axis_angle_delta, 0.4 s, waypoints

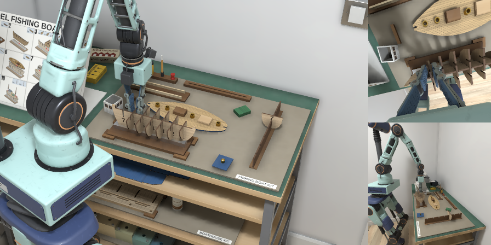R 373 82 892, 0 0 -100, 29 -96 0, 16. Camera -630 -931 2017, 60 49 -64, 64 -77 0

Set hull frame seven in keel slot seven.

position: 0.1 -0.2 2.5; rotation: -0.02 -0.86 0.51 0.8
